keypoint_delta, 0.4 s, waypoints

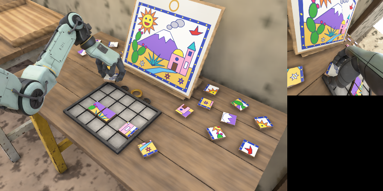R -141 613 792, 0 100 1, 97 0 -25, 47, tips 19 22 149, 31 88 150, 8 89 150, -13 51 68. Base. Camera 674, 0 68 73, 100 0 0

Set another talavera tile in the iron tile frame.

R555502428523500510479499483t501512498i499493499m500494499r500500500
